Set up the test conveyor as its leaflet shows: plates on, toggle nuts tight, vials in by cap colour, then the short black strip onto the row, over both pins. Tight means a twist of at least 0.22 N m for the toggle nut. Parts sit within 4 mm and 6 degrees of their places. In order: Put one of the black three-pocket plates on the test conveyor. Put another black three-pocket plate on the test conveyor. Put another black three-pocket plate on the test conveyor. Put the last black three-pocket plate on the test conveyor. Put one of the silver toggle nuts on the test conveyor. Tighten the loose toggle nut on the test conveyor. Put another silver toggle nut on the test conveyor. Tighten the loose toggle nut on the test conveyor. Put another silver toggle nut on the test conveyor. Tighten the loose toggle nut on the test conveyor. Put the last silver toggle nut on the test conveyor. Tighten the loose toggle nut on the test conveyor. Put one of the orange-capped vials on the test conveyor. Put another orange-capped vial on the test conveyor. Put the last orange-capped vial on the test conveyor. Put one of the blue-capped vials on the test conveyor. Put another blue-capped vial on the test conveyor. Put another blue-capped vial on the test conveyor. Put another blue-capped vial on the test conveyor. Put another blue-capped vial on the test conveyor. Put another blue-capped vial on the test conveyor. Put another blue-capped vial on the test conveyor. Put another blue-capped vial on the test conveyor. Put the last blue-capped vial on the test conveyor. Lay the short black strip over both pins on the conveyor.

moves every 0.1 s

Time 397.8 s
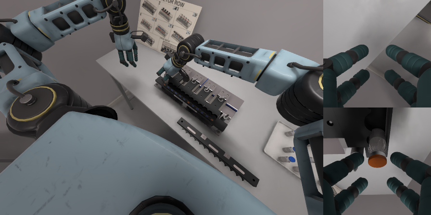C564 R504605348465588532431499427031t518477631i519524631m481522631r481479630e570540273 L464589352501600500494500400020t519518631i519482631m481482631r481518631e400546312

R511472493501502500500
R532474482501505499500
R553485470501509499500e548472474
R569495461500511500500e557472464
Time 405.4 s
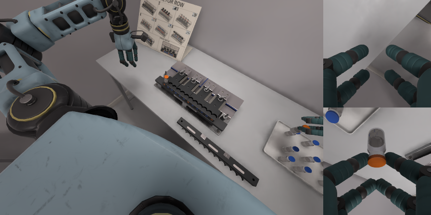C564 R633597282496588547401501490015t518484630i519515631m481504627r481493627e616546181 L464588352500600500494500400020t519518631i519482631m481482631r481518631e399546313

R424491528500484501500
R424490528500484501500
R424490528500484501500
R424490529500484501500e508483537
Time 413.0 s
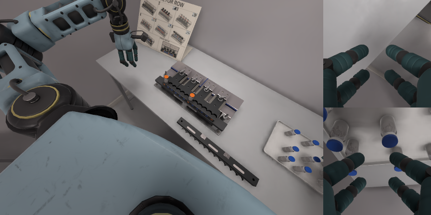C564 R669613248536589530438499578029t518477631i519523631m481523631r481477631e608554167 L464588352500600500494500400020t519518631i519482631m481482631r481518631e399546313

R541505476499516499500
R524502485
R511500493500505499500
hold
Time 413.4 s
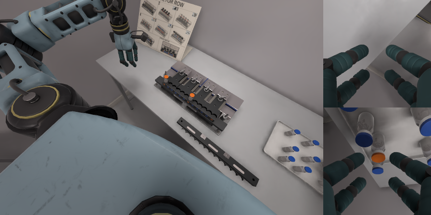C564 R677614243539589525447499585029t518477631i519523631m481523631r481477631e610553169 L464588352500600500494500400020t519518631i519482631m481482631r481518631e399546313

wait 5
R499500500
hold
hold
hold
R505502504
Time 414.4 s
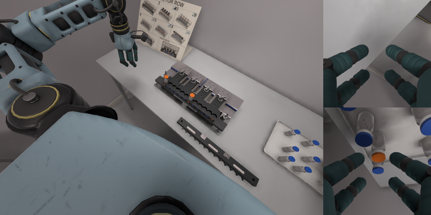C564 R677615243540588525447500585029t518477631i519523631m481523631r481477631e610552169 L464588352500600500494500400020t519518631i519482631m481482631r481518631e399546313

R511505508
R515509511
R513511510
R509512507
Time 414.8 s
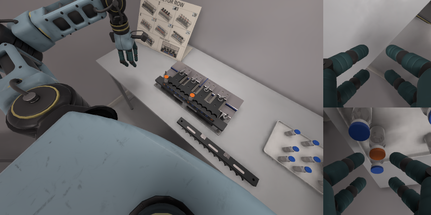C564 R682618246539589525447500585029t518477631i519523631m481523631r481477631e613550175 L464588352500600500494500400020t519518631i519482631m481482631r481518631e399546313

R504511503
R500507500
R499503499
hold
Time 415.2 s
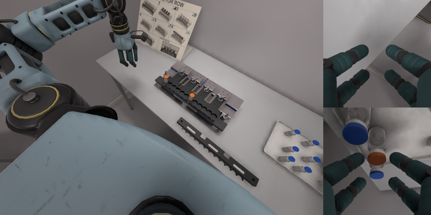C564 R683621247540588525447500585029t518477631i519523631m481523631r481477631e614549177 L464588352500600500494500400020t519518631i519482631m481482631r481518631e399546313

hold
Rt500505500i500496500m500495500r500505500
hold
Rt500505500i500496500r500505500
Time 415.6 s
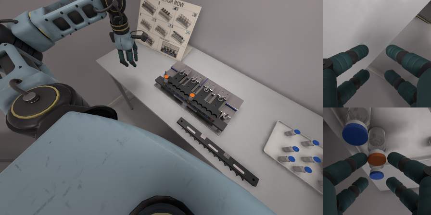C564 R683621247540588525447500585022t518482631i519520631m481519631r481481631e614549177 L464588352500600500494500400020t519518631i519482631m481482631r481518631e399546313

Rt500505500i500496500m500495500r500505500
Ri500496500r500504500
Rt500502499i500497499m500498499r500503499
Rt500506497i500489496m500491496r500509496
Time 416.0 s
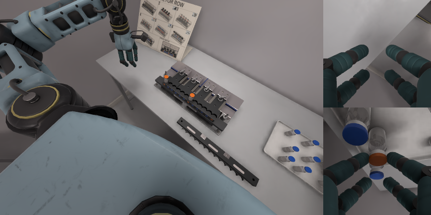C564 R683621247540588525447500585019t518484631i519518631m481515630r481485630e614549177 L464588352500600500494500400020t519518631i519482631m481482631r481518631e399546313

Rt500511495i500481492m500484493r500516493
Rt500513495i500479491m500483493r500517492
Rt500513495
hold
Rr500509496
Ri500479491
hold
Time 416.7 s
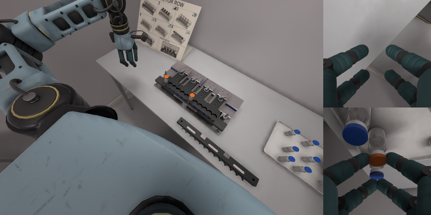C564 R683621247540588525447500585016t518485630i519517630m481506627r481494627e614549177 L464588352500600500494500400020t519518631i519482631m481482631r481518631e399546313

R499497500
R499484500
R497468501500499500500
R487454504500495500500
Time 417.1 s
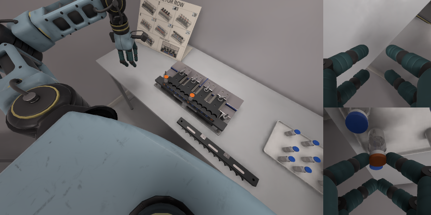C564 R682614248539588525446500584016t518485630i519517630m481506627r481494627e614550176 L464588352500600500494500400020t519518631i519482631m481482631r481518631e399546313

R473450510500489500500
R454460517500481500500
R439474524500474500500
R428484528499469500500
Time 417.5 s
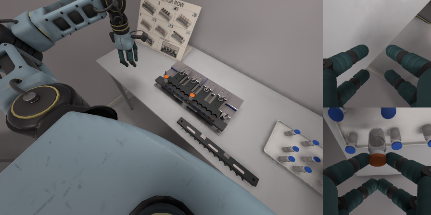C564 R667602254533588533429500570016t518485630i519517630m481506627r481494627e610551170 L464588352500600500494500400020t519518631i519482631m481482631r481518631e399546313

R424489530500467500500
R423490530500467501500e496504495
R423490530500467501500e500503501
R423490530500467501500
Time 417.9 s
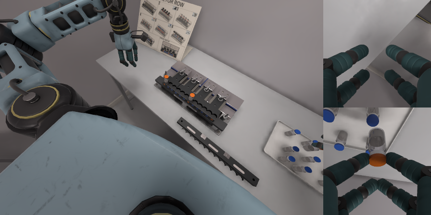C564 R640598265519588543408501538016t518485630i519517630m481506627r481494627e609553167 L464588352500600500494500400020t519518631i519482631m481482631r481518631e400546313

R423490530500466501500
R423491530500466501500
R423491530500466501500
R423490530500467501500
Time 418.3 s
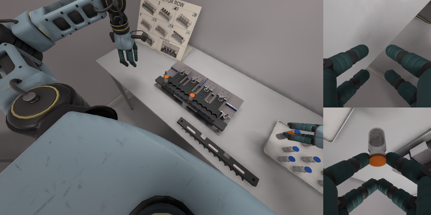C564 R614595275501589546400501500016t518485630i519517630m481506627r481494627e612550172 L464588352500600500494500400020t519518631i519482631m481482631r481518631e400546313

R422490530500467501500
R422490530500467501500
R422491531500466501500e517472555
R422492531500466502500
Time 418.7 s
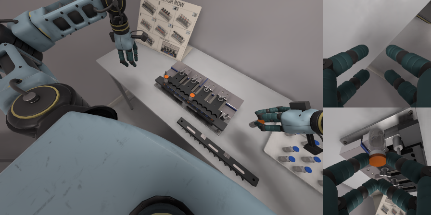C564 R587591286483589542408501462016t518485630i519517630m481506627r481494627e618543187 L464588352500600500494500400020t519518631i519482631m481482631r481518631e400546313

R424495530500467501500
R427505528500469501500
R434516525501472501500
R452524517501480502500
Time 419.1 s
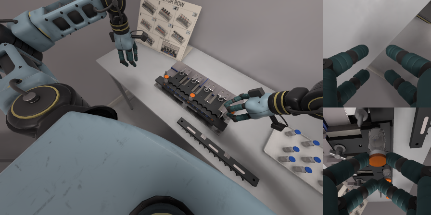C564 R563594296470589533427500432016t518485630i519517630m481506627r481494627e620534210 L464588352500600500494500400020t519518631i519482631m481482631r481518631e400546312

R472526509501488502500
R488519503
hold
hold
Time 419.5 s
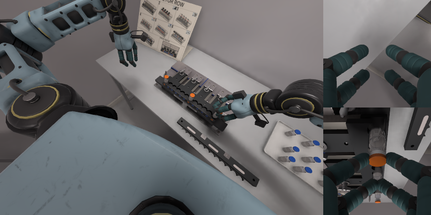C564 R558600297466589531432500427016t518485630i519517630m481506627r481494627e620536218 L464588352500600500494500400020t519518631i519482631m481482631r481518631e399546312

hold
hold
R500501499
R500503500498500502500
R501505500
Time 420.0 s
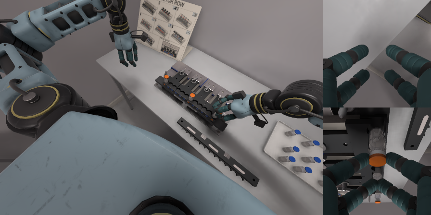C564 R558600297465589530432498427016t518485630i519517630m481506627r481494627e620536218 L464588352501600500494500400020t519518631i519482631m481482631r481518631e400546312

R501505500
R500506500
R500506499e498499505
R500506499
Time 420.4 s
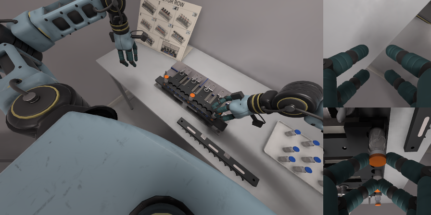C564 R558603298464589530432497427016t518485630i519517630m481506627r481494627e620537219 L464588352501600500494500400020t519518631i519482631m481482631r481518631e400546312

R500506498
R500506498500500500500
R500506499
R500505499
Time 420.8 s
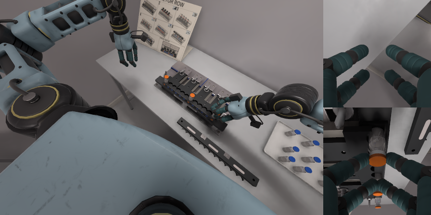C564 R558605298464589530432497427016t518485630i519517630m481506627r481494627e620537220 L464588352501600500494500400020t519518631i519482631m481482631r481518631e400546312

hold
R500499499
hold
hold
hold
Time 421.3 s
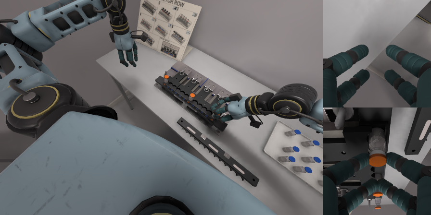C564 R558605298464589530432497427016t518485630i519517630m481506627r481494627e620537220 L464588352501600500494500400020t519518631i519482631m481482631r481518631e400546312

R500500498
hold
Rt500511496i500481492m500492496
Rt500505498i500491497m500496498r500504498
Rt500499500i500501500m500501500r500499500
Rt500498500i500503500m500503500r500497500
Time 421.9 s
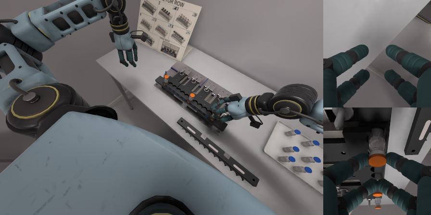C564 R558605298464589530432497427018t518484630i519518630m481507627r481494627e620537220 L464588352501600500494500400020t519518631i519482631m481482631r481518631e400546312

Rt500496500i500504500m500504500r500496500
Rt500493500i500507500m500510502r500489502
Ri500505501m500512503r500488503
Rt500497501i500502501m500511503r500489503
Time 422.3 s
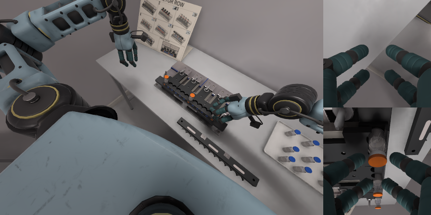C564 R558605298464589530432497427030t518477630i519524631m481515629r481485629e620537220 L464588352501600500494500400020t519518631i519482631m481482631r481518631e400546312

R500499499i500499500r500493502
R504491496501500499500i500499500m500504501r500496501
R510480493502500498500
R527479482502500498500
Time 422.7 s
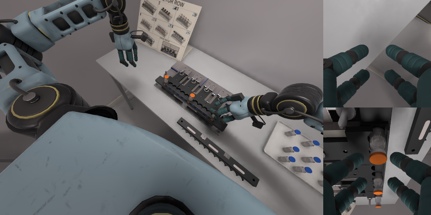C564 R559602297465589530432498427031t518477631i519523631m481522631r481478631e620537217 L464588352501600500494500400020t519518631i519482631m481482631r481518631e400546312

R546487470
R561499461r500499500
R569508456
R571513455
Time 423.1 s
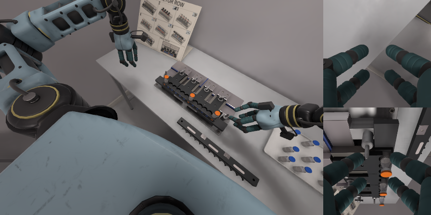C564 R578600286466588532432500427030t518477631i519523631m481522631r481477631e620542196 L464588352501600500494500400020t519518631i519482631m481482631r481518631e399546312

R570516455
R570517455
R570517455
R570517455
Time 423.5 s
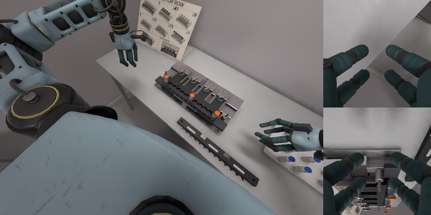C564 R602605271466588532432500427030t518477631i519523631m481522631r481477631e615548178 L464588352501600500494500400020t519518631i519482631m481482631r481518631e400546313

R570517455
R569517456500500499500e490506485
R568516457e494506493
R558514462
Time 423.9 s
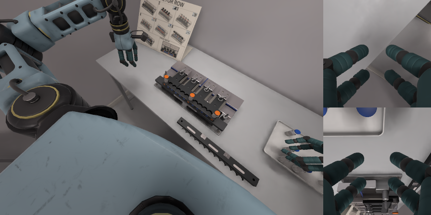C564 R626611257465588532432500427030t518477631i519523631m481522631r481477631e611550171 L464588352501600500494500400020t519518631i519482631m481482631r481518631e399546313

R545511470
R528507480
R514503490
R505501496
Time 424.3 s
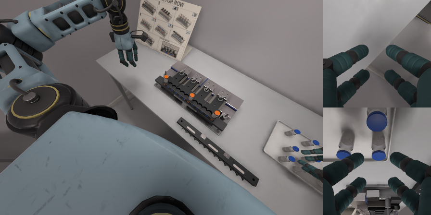C564 R638614249465588532432500427030t518477631i519523631m481522631r481477631e611551171 L464588352500600500494500400020t519518631i519482631m481482631r481518631e399546313

hold
hold
R493503505500500500500
R487507509
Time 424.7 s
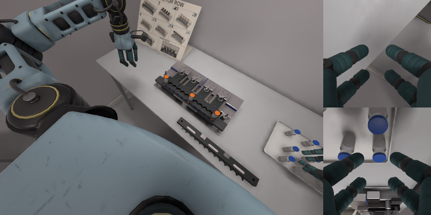C564 R638614249466588532432500427030t518477631i519523631m481522631r481477631e611551172 L464588352500600500494500400020t519518631i519482631m481482631r481518631e399546313

R483510512
R484512511
R489513507
R494512504
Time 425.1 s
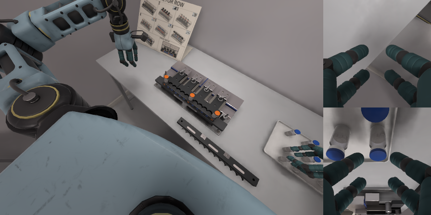C564 R633619253466588532432500427030t518477631i519523631m481522631r481477631e612550173 L464588352500600500494500400020t519518631i519482631m481482631r481518631e400546313

R498508501
hold
hold
hold
Rt500506500i500495500m500496500r500504500
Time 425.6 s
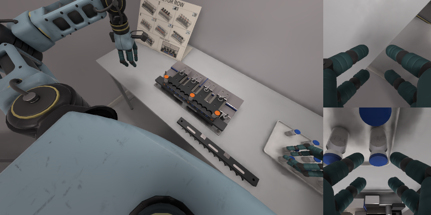C564 R633621253466588532432500427030t518477631i519523631m481522631r481477631e613550173 L464588352500600500494500400020t519518631i519482631m481482631r481518631e399546313

R499499499
Rt500506500i500495500m500496500r500504500
Rt500505500i500495500m500496500r500504500
Ri500495500m500496501r500504501
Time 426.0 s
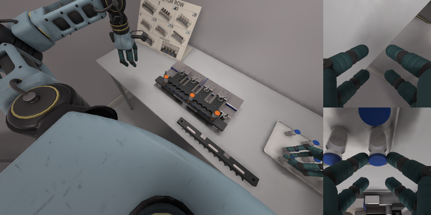C564 R633621253466588532432500427019t518483632i519519631m481518631r481482631e612550173 L464588352500600500494500400020t519518631i519482631m481482631r481518631e399546313

Rt501500499i500500499m500496500r500504500
Rt501506498i500492497m500495498r500506498
Rt500511496i500484494m500488495r500512495
Rt500515494i500478491m500483492r500517492
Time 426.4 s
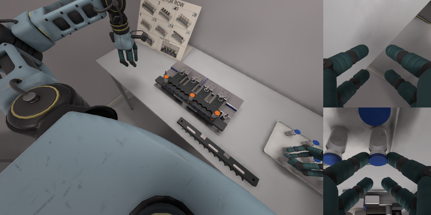C564 R633621253466588532432500427017t519485631i519518631m481511629r481489629e612550173 L464588352500600500494500400020t519518631i519482631m481482631r481518631e399546313

Ri500478490
Rt500514495i500478491m500491496
Ri500479492m500493497r500507497
Rt500513495
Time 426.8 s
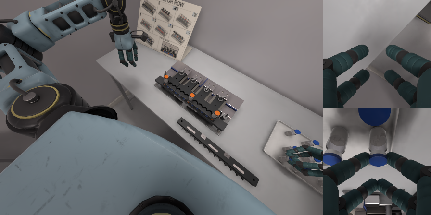C564 R633621253466588532432500427015t519486631i519517631m481506627r481494627e612550173 L464588352500600500494500400020t519518631i519482631m481482631r481518631e399546313

Rt500512495i500480492m500494497r500506497
Rt500511496i500482493m500496498r500504498
Rt500510497i500483494m500497499r500503499
R498492501t500509497i501485494m500498499r500502499
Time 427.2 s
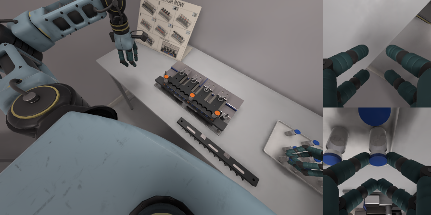C564 R633621253466588532432500427016t519485631i519517631m481506627r481493627e612550173 L464588352500600500494500400020t519518631i519482631m481482631r481518631e399546313

R495479503i501485495m500499500r500501500
R483469512t500508497i501487495m500499500
R464466525i501488496m500501500r500499500
R449468536t500507497i501488496m500501500
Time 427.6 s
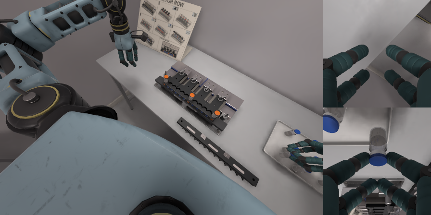C564 R625611259466589532432500427016t519485631i519518631m481507628r481492628e612550173 L464588352500600500494500400020t519518631i519482631m481482631r481518631e399546313

R440470543i501489496r500499500
R438471545t500507498i501488496
R437471545t500510497i501484495m500497499r500503499
R437472545t500511496i501482493m500494498r500506498e515484538 Le500501500
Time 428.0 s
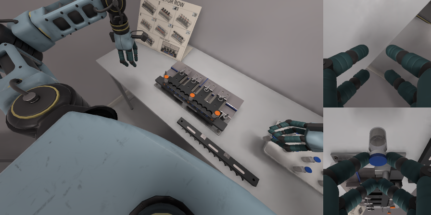C564 R604601274467589532432500427016t519485631i519517631m481507628r481493628e616547179 L464588352500600500494500400020t519518631i519482631m481482631r481518631e400546313

R436471545i501483493m500495498r500505498e515480544
R436472545t500509496i501485494m500498499r500502499e513475550
R436473545t500508497i501487495m500500499r500501500
R436477545i501488495m500501500r500499500
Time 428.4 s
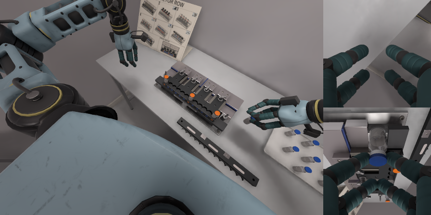C564 R583592290467589531432500427016t519485631i519517631m481507627r481493628e620540196 L464588352500600500494500400020t519518631i519482631m481482631r481518631e400547313

R435482546i501487495m500499500r500501500
R434488547t500509497i501485494m500498499r500502499e492475571
R433493547t500510497i501483494m500496499r500504499e484477574
R433497548i501484494r500503498e476479574
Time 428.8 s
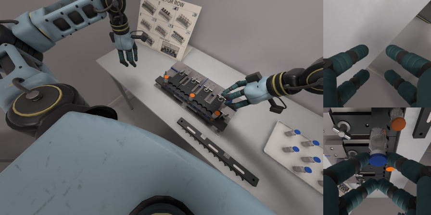C564 R560588306467589531432500427016t519485631i519517631m481507628r481493628e618531220 L464588352500600500494500400020t519518631i519482631m481482631r481518631e400547312

R432499548i501484495m500497499
R432499548t500509497i502486495m500499499r500501499
R433499547t500508497i502487496m500501500r500499500
R433499547t500507498i502489496m500502501r500499501
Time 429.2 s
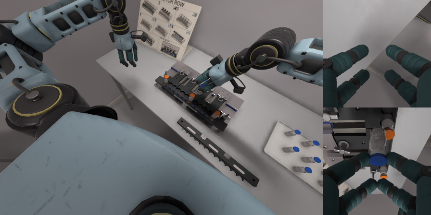C564 R537588323466589531432500427016t519485631i519518631m481507628r481492628e606526245 L464588352500600500494500400020t519518631i519482631m481482631r481518631e400547312

R433500547t500506498i502489496r500498501
R435500546i502489497
R438501544i502490497
R449508536i502490497m500502501
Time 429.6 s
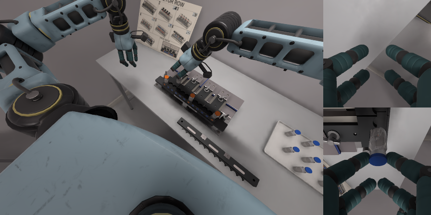C564 R515588339466589530432499427017t519485632i519518632m481508629r481491628e587528263 L464588352500600500494500400020t519518631i519482631m481482631r481518631e400547312

R466519524t500506498i502490496r500499500
R482528512i502491497r500498501
R494531504t500505498i502491497
R499526500t500506498i502490497r500499500
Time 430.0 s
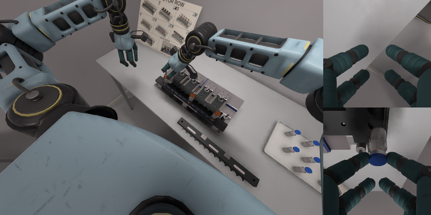C564 R508597344466589531432500427017t519485631i519518631m481510629r481490629e577534269 L464588352500600500494500400020t519518631i519482631m481482631r481518631e400547312

R500515499i502490497
R500506499t500507498i502489496m500499499r500502499
Ri502488495m500498498r500503499
Rt500508497i502487495m500497498r500503499
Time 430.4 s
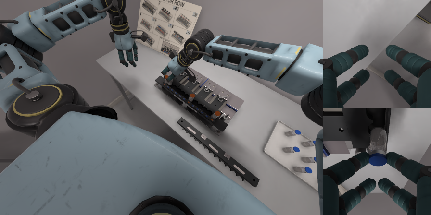C564 R508600344466588532432500427016t519485632i519517631m481508628r481491628e577535270 L464588352501600500494500400020t519518631i519482631m481482631r481518631e400547312

Ri502488495m500498499
Ri502488496
Ri503487496r500501500
R502499498t500509497i503486495m500498500r500502499
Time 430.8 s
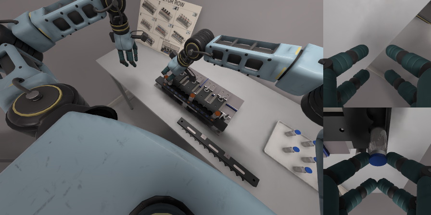C564 R508600344466588532432500427016t519485631i519518631m481507628r481492628e577535270 L464588352501600500494500400020t519518631i519482631m481482631r481518631e400547312

Ri503486495
Rt500508497i503486495
Ri503487495m500500499r500501500
Rt500507498i503488496m500501500r500500501
Ri503488496
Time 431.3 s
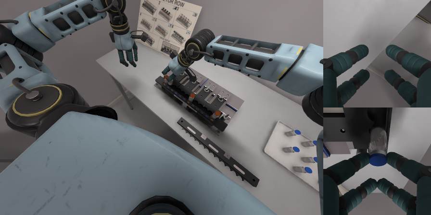C564 R509600344466588532432500427016t519485631i519518631m481507628r481492628e577535270 L464588352501600500494500400020t519518631i519482631m481482631r481518631e400547312

Ri503488496
R500501497i503489496r500499499
R500502497502500501500t500506498i503490497m500502501r500498500
R500504497i503491497
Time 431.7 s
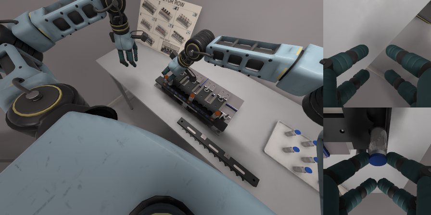C564 R509601343466588532432500427017t519485632i519518631m481508628r481492628e578535269 L464588352501600500494500400020t519518631i519482631m481482631r481518631e400547312

R500504498i503490497
R500505498i503489496
R500506498t499507498i503489497m500499500r500501500
R500506498i503489497
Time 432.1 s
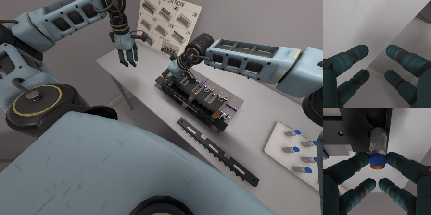C564 R509602343465588533432501427017t518485632i519518631m481509629r481491628e578536269 L464588352501600500494500400020t519518631i519482631m481482631r481518631e400547312

R500506498i503489496
R500505498t500506498i503489496m500501500r500499500
R500505498t501505498i503491497m500502501r500498501
Ri503492498m500503501r500497501
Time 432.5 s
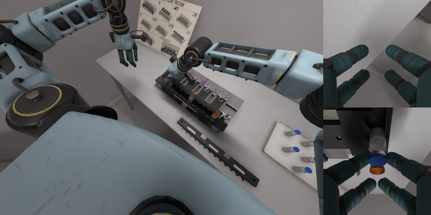C564 R508605343465588533432501427017t518485632i519517631m481509629r481491629e578537270 L464588352501600500494500400020t519518631i519482631m481482631r481518631e400547312

Rt500505498i503493498m500503501r500497501
Rt500506498i503491497m500501500r500499500
Rt500508498i502488496m500497499r500503499
R500501499t500509497i502486495m500494498r500506498
